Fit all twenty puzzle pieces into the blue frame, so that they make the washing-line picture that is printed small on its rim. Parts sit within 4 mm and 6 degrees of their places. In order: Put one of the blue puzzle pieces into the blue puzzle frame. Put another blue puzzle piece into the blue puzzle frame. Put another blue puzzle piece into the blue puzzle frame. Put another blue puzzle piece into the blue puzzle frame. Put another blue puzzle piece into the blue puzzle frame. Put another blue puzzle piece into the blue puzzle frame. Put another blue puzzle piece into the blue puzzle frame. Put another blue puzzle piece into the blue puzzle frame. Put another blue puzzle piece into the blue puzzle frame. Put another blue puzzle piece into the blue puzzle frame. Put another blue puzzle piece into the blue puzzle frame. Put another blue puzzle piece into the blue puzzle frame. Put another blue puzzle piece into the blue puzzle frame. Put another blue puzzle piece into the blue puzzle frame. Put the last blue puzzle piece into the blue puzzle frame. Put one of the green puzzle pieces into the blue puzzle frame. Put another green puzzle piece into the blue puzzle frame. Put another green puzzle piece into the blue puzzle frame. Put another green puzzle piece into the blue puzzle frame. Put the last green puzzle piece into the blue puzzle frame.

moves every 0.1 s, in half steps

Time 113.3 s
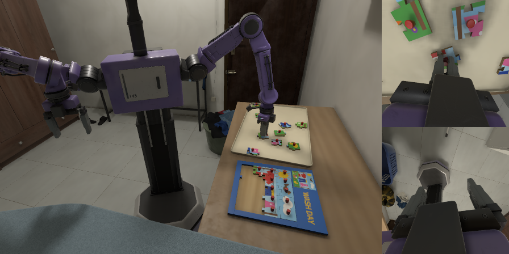C530 R388589404500600500401500485094e318531451 L583655489500600500438500421011e557521490

hold
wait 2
L500486498
L498470494
L491450476500502500500
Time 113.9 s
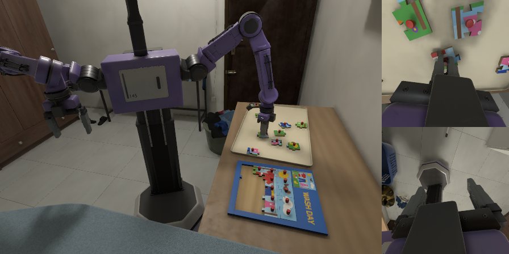C530 R388589404500600500401500485094e318531451 L583653489500600500438500421011e555519490

L481442455
L468448419502506500500
L461462391502506500500
L454480371500508500500
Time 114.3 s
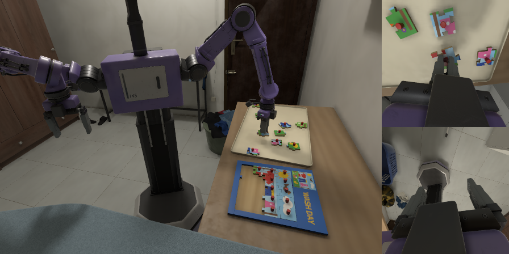C530 R388589405500600500401500485094e318531451 L579644476501600500436501423011e546511480

L450492364500508502500
L450498364498508502500e446506416
L450500364498508502500e444512418
L450500362498508500500e444516424
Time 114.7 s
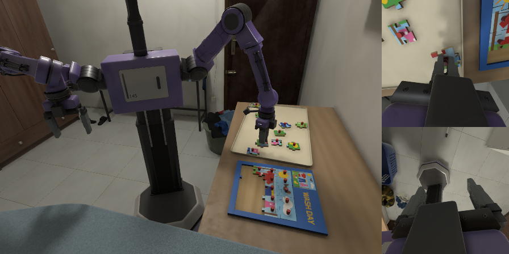C530 R388589404500600500401500485094e318531451 L570643451501600501432501426011e536512464

L450500362498508500500e444518430
L450500362498508500500
L452504365498508500500
L456512377498506500500
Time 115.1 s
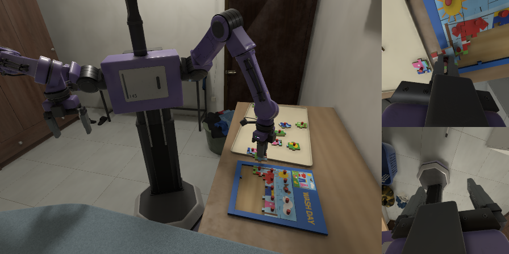C530 R388589404500600500401500485094e318531451 L561643426501600501429501430011e525516451

L461522395498506502500
L472532423498506502500
L484538447
L493534472
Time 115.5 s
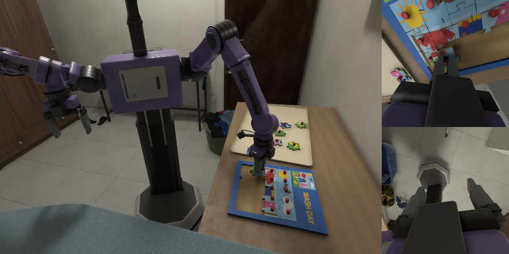C530 R388589404500600500401500485094e318531451 L556648411500600500426500432011e522524443

L498524488
L500512496
L502506500500502500500
hold
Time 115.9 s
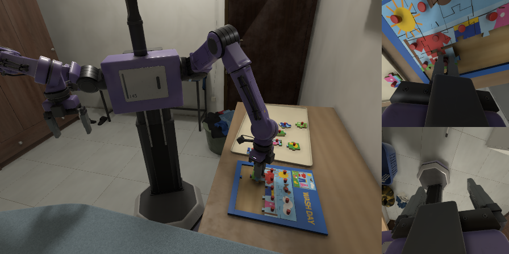C530 R388589404500600500401500485094e318531451 L555652409500600500426500433011e522527442

hold
L500498500
L500498500
L500500500
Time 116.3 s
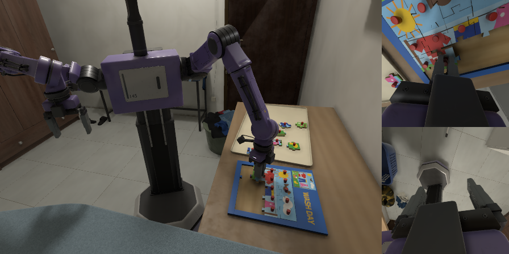C530 R388589404500600500401500485094e318531451 L555652409500600500426500433011e522527442

L502504500
L502508500
L502510500
L500512500
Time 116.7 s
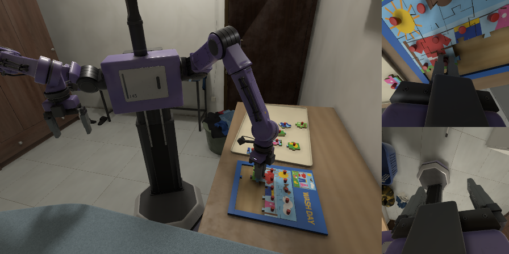C530 R388589404500600500401500485094e318531451 L556653409500600500426500433011e523528441

L500514500
L500512502
hold
hold
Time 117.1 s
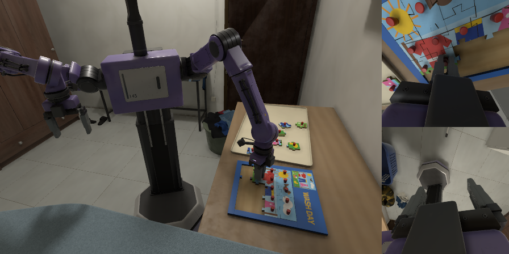C530 R388589404500600500401500485094e318531451 L556655409500600500426500433011e523529441

L500500500
hold
L500500500500500500519
hold
hold
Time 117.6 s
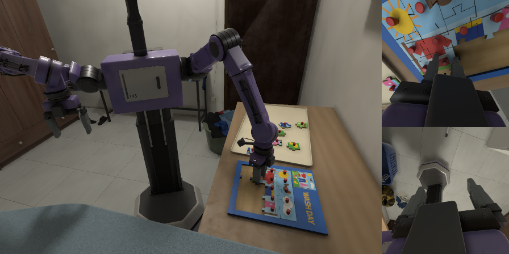C530 R388589404500600500401500485094e318531451 L556655409500600500426500433030e524529441

hold
L500496500
L502484502500498500500
L504468506500494498500
L515452524500488498500
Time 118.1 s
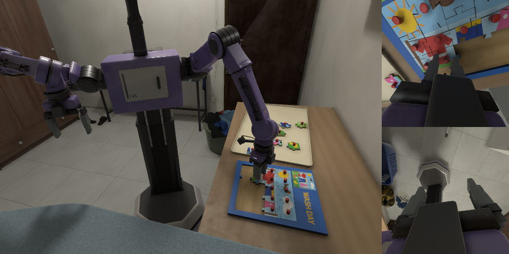C530 R388589404500600500401500485094e318531451 L556652410501600500427500431030e523527442

L529444547500482500500
L552450582500474502500
L569464608500468502500
L580482624500464500500
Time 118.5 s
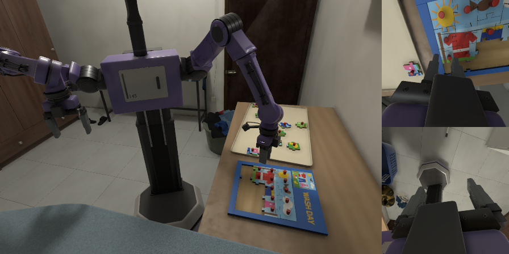C530 R388589404500600500401500485094e318531451 L566643425500600499440500420030e526519450

L584494631502464500500
L584500631502462500500
L584500633502462500500
L584500631500462500500
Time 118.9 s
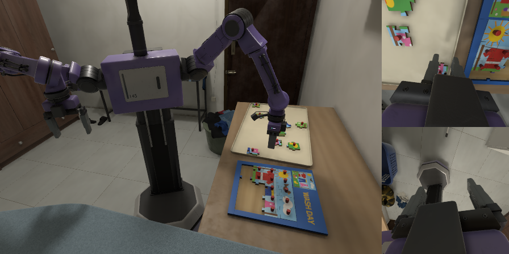C530 R388589404500600500401500485094e318531451 L581643449500600500460500408030e538516461

L584500633500462498500e554506556
L584500631500462498500
L584500631502464498500
L584500631502464500500
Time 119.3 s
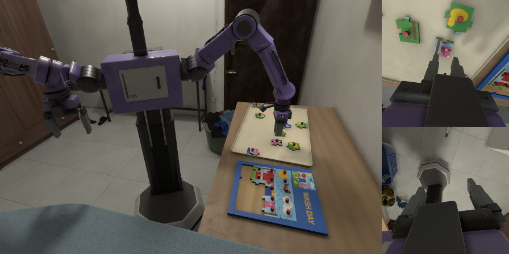C530 R388589404500600500401500485094e318531451 L596643473500600500483500401030e548517472

L584500631502462500500
L584500631500462500500
L584502631500462498500
L577506618500464498500
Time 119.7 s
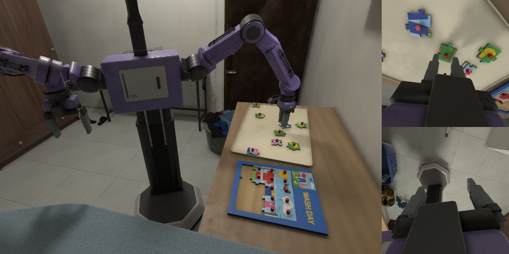C530 R388589404500600500401500485094e318531451 L611643497500600499507499400030e557523483

L567512604502466498500
L550520577502472500500
L536528557502478498500
L521528533500486498500
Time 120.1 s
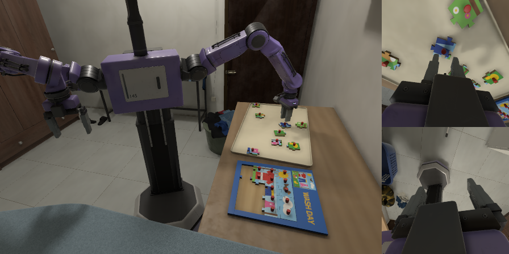C530 R388589404500600500401500485094e318531451 L619647511500600500524500403030e563531490

L512524516500492498500
hold
hold
hold
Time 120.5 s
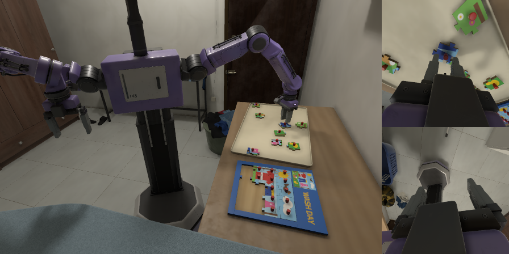C530 R388589404500600500401500485094e318531451 L620649512500600500526500403030e565534492

hold
hold
L502514498
L502526496
L502534498
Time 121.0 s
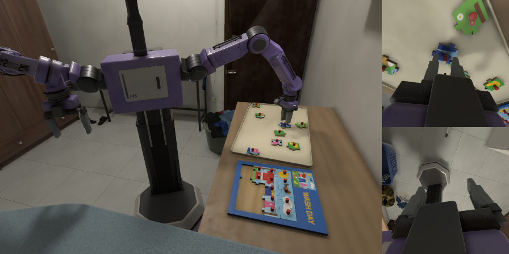C530 R388589404500600500401500485094e318531451 L620651512500600500526500403030e565536492

L502528498
L500518500
hold
hold
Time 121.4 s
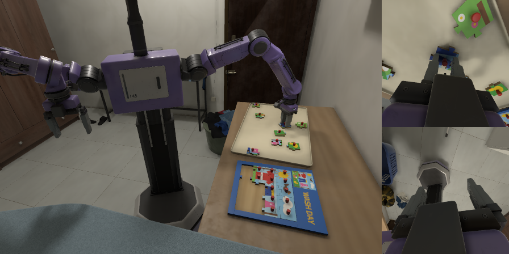C530 R388589404500600500401500485094e318531451 L621655512500600500526500403030e566539493

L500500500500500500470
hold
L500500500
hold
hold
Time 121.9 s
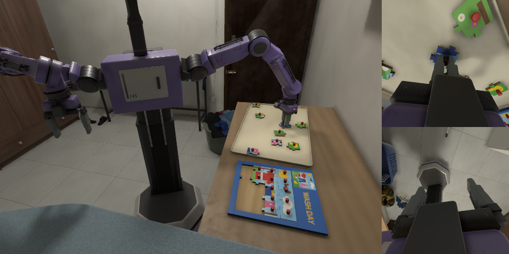C530 R388589404500600500401500485094e318531451 L620655512501600500526500403011e566539493

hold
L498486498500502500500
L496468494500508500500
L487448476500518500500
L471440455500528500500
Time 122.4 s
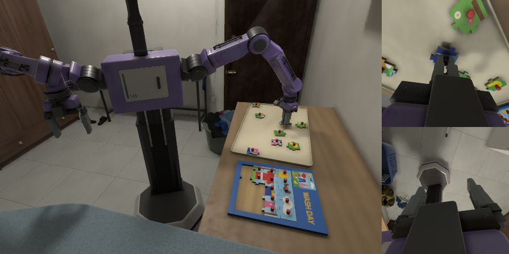C530 R388589404500600500401500485094e318531451 L620651511501600500522500402011e565534492

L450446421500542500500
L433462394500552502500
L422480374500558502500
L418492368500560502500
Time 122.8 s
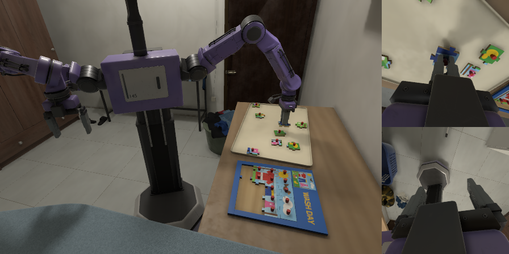C530 R388589404500600500401500485094e318531451 L609643493501600500492500400011e557523484

L418498368500562500500
L418500368500562500500
L418500370500562500500
L418500368500560502500
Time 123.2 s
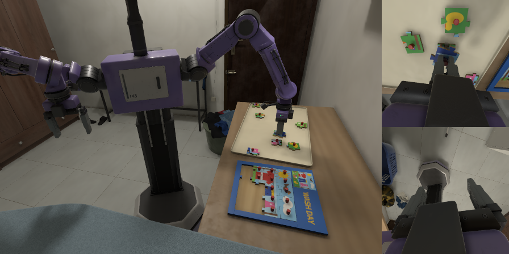C530 R388589404500600500401500485094e318531451 L595643469501600500455501411011e549517474

L418500368500560502500
L418500368500560502500
L420500368500560500500
L420500370500560500500e448504440
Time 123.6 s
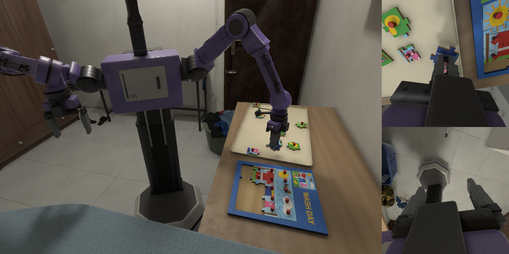C530 R388589404500600500401500485094e318531451 L580643444501600501424501434011e540516463

L418500370498560500500e448510442
L418500370498560502500
L418500368500560502500
L422502370500560500500
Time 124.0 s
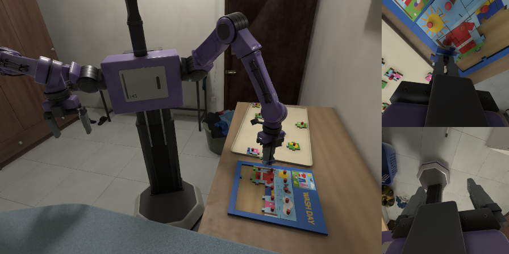C530 R388589404500600500401500485094e318531451 L566643420500600501405501468011e531519452

L427512382500558500500
L437522398498556500500
L454532425498546502500
L469536449498536502500
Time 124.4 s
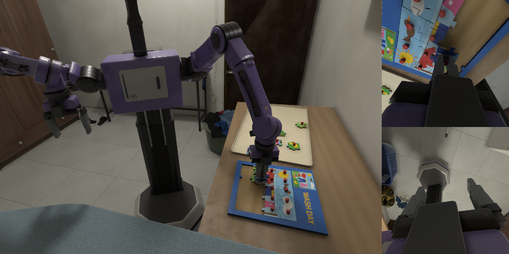C530 R388589404500600500401500485094e318531451 L554646400501600501400501502011e525525444

L485534474498522500500
L494526488498514500500
L500514498
hold
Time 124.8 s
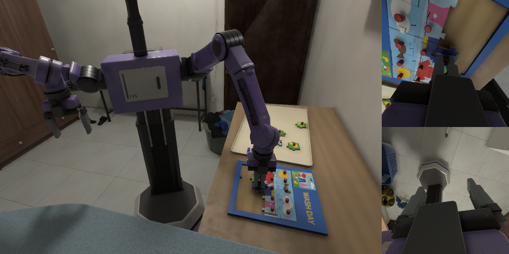C530 R388589404500600500401500485094e318531451 L552652397500600500401500514011e526530442

hold
L500500500
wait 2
L500502500
L500504500
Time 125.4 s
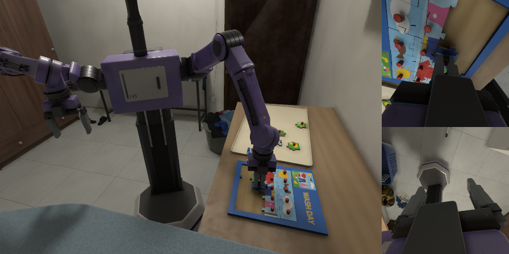C530 R388589404500600500401500485094e318531451 L552652397500600500401500514011e526530442

L500508500
L500510500
L500514500
L500516500
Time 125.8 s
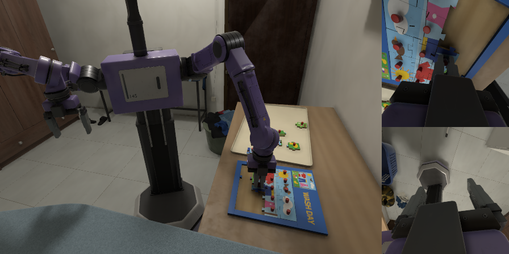C530 R388589404500600500401500485094e318531451 L552654397500600500401500514011e527532441

L500512500
hold
hold
L500502502500500500519
